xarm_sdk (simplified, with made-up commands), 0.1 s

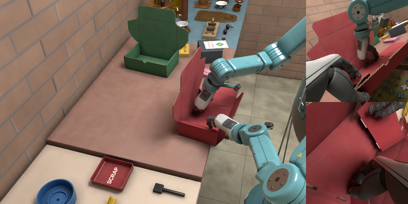R 482 -78 13, 18 -58 -79, 43 77 -47, 3, tips 18 31 126, 20 46 121, 5 52 123. L 383 85 50, 22 -41 -89, -84 38 -38, 45, tips 15 -16 125, 21 -71 126, 5 -80 126. Base. Camera 327 898 849, 28 -72 -64, -95 -32 -5
right.set_servo_cartesian([482.5, -78.2, 13.1, -149.5, 23.1, 163.7])
right.set_gripper_position(26)
right.move_thumb(18.0, 31.2, 125.6)
right.move_index(19.8, 46.1, 120.5)
right.move_middle(4.7, 52.0, 123.1)
left.set_servo_cartesian([383.3, 85.4, 49.8, -156.7, -15.1, -121.0])
left.set_gripper_position(394)
left.move_thumb(15.3, -16.0, 124.8)
left.move_index(21.0, -70.8, 126.1)
left.move_middle(4.7, -80.2, 125.8)
base.move(0.0, 0.0, 0.0)

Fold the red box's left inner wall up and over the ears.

right.set_servo_cartesian([478.5, -82.0, -1.6, -148.2, 21.7, 164.4])
right.set_gripper_position(0)
right.move_thumb(15.8, 51.2, 119.1)
right.move_index(20.0, 47.9, 121.1)
right.move_middle(3.9, 53.8, 123.3)
left.set_servo_cartesian([378.9, 88.9, 62.2, -155.9, -12.3, -114.8])
left.set_gripper_position(673)
left.move_thumb(15.4, -1.0, 124.4)
left.move_index(21.0, -92.4, 125.6)
left.move_middle(4.1, -93.6, 125.3)
base.move(0.0, -0.1, 0.0)
